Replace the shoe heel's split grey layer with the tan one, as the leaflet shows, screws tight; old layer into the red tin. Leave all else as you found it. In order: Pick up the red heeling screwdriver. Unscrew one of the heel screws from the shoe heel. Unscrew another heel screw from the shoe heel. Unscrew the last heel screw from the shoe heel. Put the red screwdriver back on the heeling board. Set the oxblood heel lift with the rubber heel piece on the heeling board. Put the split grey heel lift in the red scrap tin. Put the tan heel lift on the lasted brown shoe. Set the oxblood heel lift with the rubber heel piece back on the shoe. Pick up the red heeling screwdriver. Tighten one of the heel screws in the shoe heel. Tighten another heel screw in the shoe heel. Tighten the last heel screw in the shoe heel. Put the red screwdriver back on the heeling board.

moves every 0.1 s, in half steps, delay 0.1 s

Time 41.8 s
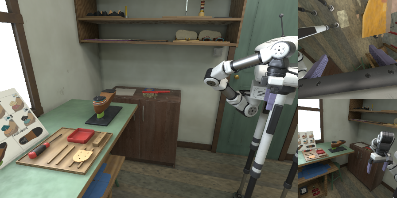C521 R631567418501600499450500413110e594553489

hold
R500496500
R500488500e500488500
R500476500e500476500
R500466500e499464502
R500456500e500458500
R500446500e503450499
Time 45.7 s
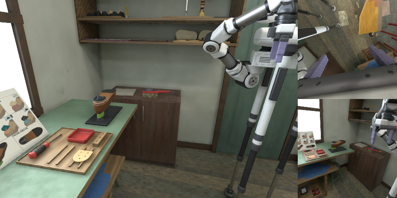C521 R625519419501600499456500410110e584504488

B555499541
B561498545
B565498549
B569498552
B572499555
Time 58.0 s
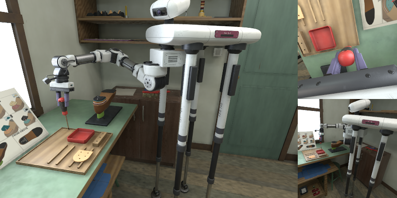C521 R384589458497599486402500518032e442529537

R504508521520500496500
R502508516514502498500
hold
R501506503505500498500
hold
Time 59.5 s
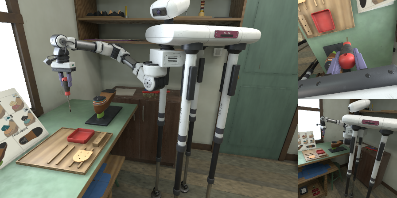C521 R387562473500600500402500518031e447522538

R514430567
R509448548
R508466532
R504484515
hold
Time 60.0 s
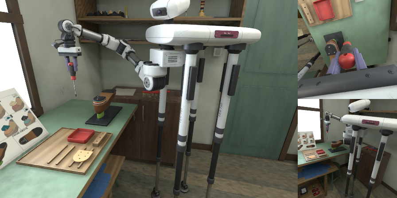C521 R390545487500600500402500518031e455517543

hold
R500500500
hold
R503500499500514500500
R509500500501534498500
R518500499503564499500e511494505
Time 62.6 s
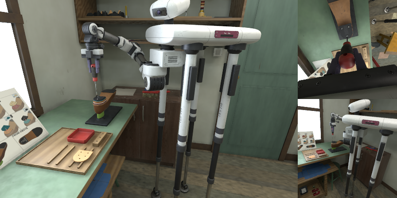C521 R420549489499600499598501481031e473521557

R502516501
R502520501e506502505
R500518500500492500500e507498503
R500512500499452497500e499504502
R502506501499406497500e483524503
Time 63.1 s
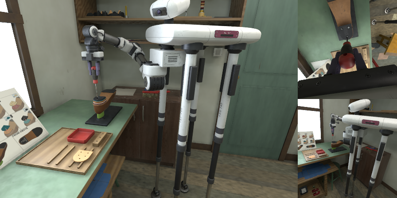C521 R420552489499600499599501485031e474521557

R502506501499378497500e480530504
R502506501499370497500e488516501
R503506503498370499500e501506503
R503506503498370499500e505498502
R501506503498370499500e498508504
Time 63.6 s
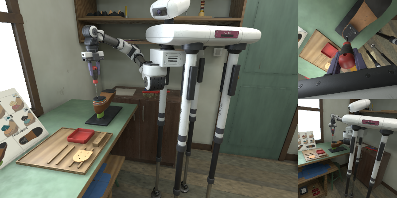C521 R421552490501600499563500578031e471524558

R498506504500378500500e497506501
R499506502500420500500
hold
hold
R498506499500498500500
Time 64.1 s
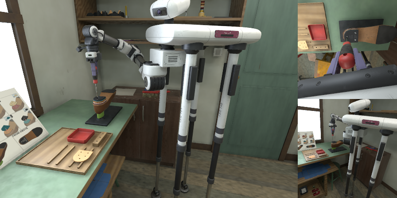C521 R421552490501600500499500600031e471525558

hold
hold
R499506502498452499500e508494501
R498506504498404499500e511492500
R497504503498378499500e511492500
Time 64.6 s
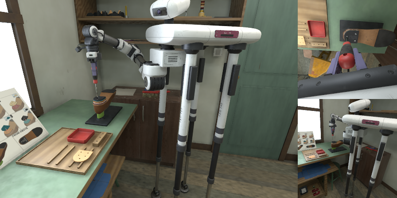C521 R421552490501600501479500598031e471524558

R497504503498376499500e499506502
R495506502498374499500e497508503
R495506502498374499500e499504502
R494506499498374499500e502500501
R494506499498374499500e504500502
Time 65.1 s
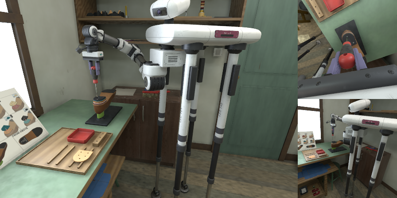C521 R420552491501600502404500528031e472524558

R495506498498374499500e497508503
R495506498497374501500e498510504
R495506496497374501500e501504503
R495506496498374499500e504500502
R498506495498374499500e497512503
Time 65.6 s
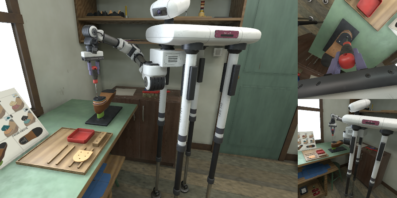C521 R420552491499600502430500428031e472524557

R498504495496376498500e497512503
R498502495496376498500e501504503
R500500496496390498500e495510502
R499492497497470501500
R500486500497562501500e512480497
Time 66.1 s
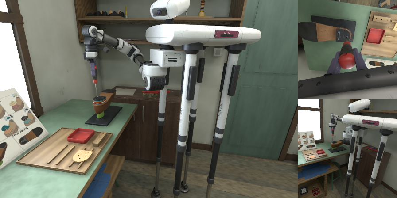C521 R419552490499600500522501402031e471524557

R499486502499618502500e517472497
R500494504500628500500e508486497
R500500504500628500500e503498499
R503500503500628500500e499504502
R504498502502628501500e497504501
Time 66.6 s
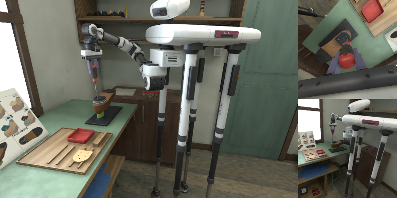C521 R419550491499600500430500428031e473521557

R504498502502628501500e500500500
R504500502502628501500e503498499
R504500502502628501500e502498501
R504500500499628502500e499502502
R505500498499628502500e499504502
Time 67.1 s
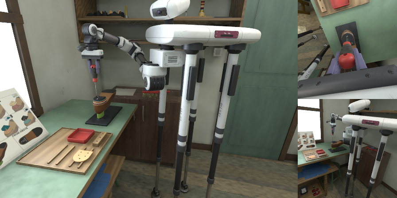C521 R420550491500600502405500531031e473521557

R503500497500630500500e497504501
R503500497502630501500e501496498
R502500496502628501500e503494499
R502500496502628501500e501498498
R500500496500628500500e497504501
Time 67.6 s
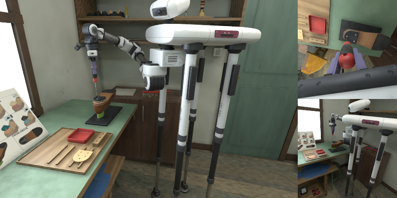C521 R421550490501600501486500599031e474520557

R500500496500630500500e497504501
R500498496502630501500e497502501
R497500497502628501500e500498500
R496500498502628501500e503496499
R496500498499620502500e504496500
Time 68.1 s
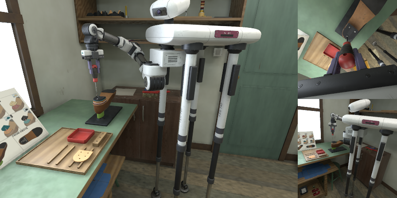C521 R421550489501600499583500556031e473521557

R498498499500580500500
R498498499500534500500e500498500
R500500500
hold
hold
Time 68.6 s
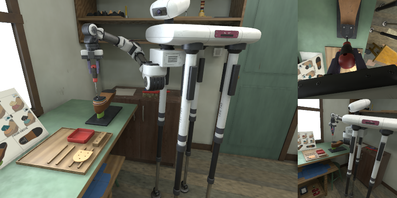C521 R420550489500600499599500512031e474520557

R499502502
R499504502
R499512502
R500516500500492500500
R502512501500450500500
R504506502499404502500e486530507
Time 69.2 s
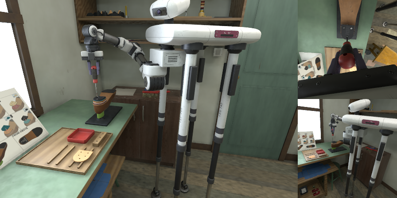C521 R420552489501600499599500514031e473521557

R504506502500378500500e494516504
R503506503498372499500e504502502
R501506503498370499500e498510504
R500506504498370499500e497512503
R498506504498370499500e499506502
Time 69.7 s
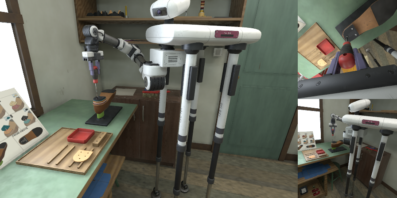C521 R421551490501600499545500589031e472525558

R498506504498370499500e505498502
R498506504498370499500e506496501
R497506503498370499500e506496501
R497506503498370499500e497508501
R495506502498370499500e495508502
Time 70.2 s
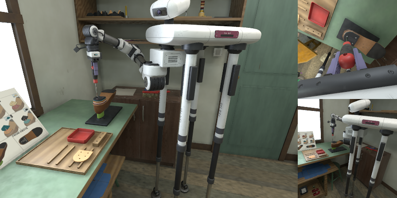C521 R421551491501600501439500580031e472524558

R496506500498368499500e497504501
R496506500499370497500e503496499
R496506498498370499500e505494498
R496506498499370497500e497504501
R496506498499370497500e495508502
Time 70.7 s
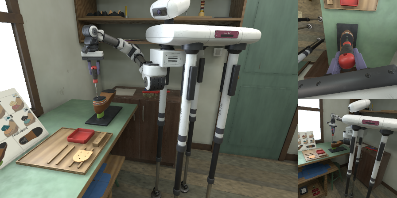C521 R420551491500600501402500480031e472524558

R497506497499370497500e497504501
R497506497499370497500e503498499
R498506495499370497500e500500500
R500504496499370497500e500500500
R500500496498386499500e500500500
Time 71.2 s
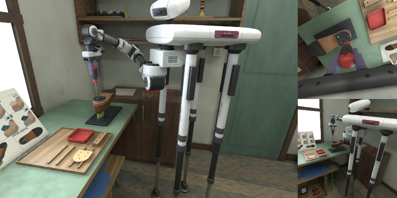C521 R419551490499600501475500403031e471524557

R500492500500468500500
R499486502500560500500e513476495
R500486504500616500500e508484497
R502494505500628500500e500500500
R502500505500628500500e499506502
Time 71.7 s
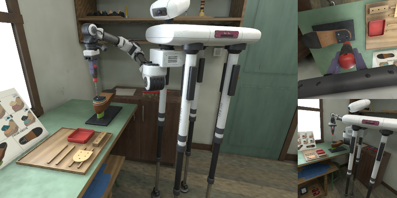C521 R419549490499600501479500402031e473521557

R501500503501628503500e499504502
R504500502501628503500e502498501
R504500502502628501500e504496502
R504500502500628500500e502500501
R504500500500630500500e499504502
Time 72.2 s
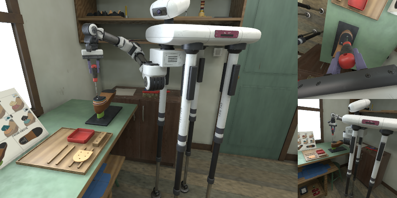C521 R420549491500600501403500475031e473521557

R505500498500630500500e502502501
R505500498502628501500e504496500
R503498497502628501500e503498499
R502498496501628503500e500500500
R502500496499630502500e499504502
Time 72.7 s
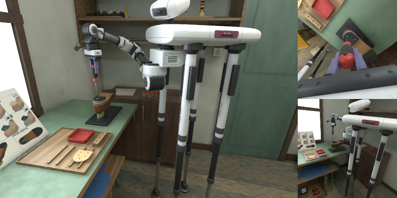C521 R421549491501600501436500576031e474521557

R502500496500630500500e497504501
R502500496500628500500e496504500
R500500496502628501500e496502498
R497500497502628501500e501496498
R497500497500628500500e503492497
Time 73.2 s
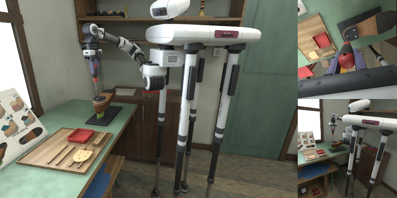C521 R421549490501600499541501591031e474521557

R496500498500630500500e501496498
R496500498502622501500e498498499
R498500499502580501500
hold
hold
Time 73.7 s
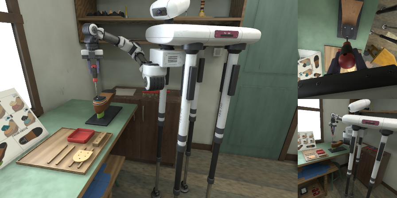C521 R420549489500600499599500515031e474520557

hold
hold
R498500499
R499502497500502500500
R499510497
R501514498500492500500
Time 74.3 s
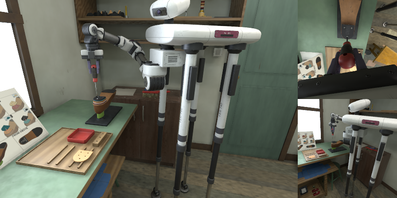C521 R420550489500600499599500512031e474520557

R501512503498450499500
R501506503496404498500e481536509
R501504503496378498500e489524506
R503504503498372499500e501506503
R503504503498370499500e504502502
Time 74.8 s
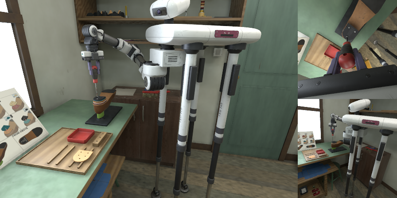C521 R421551490501600499572500570031e471524558

R500504504498370499500e499506502
R498504504498370499500e497508503
R498504504498370499500e501502503
R498504504498370499500e506496501
R497504503498372499500e506496501
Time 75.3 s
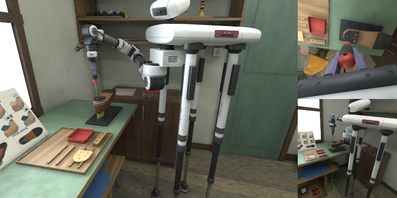C521 R421551491502600500469500595031e471524558

R497504503498372499500e504498500
R495504502498370499500e497506501
R495504502498370499500e497508503
R496504500498370499500e499502502
R494504499498370499500e504494500
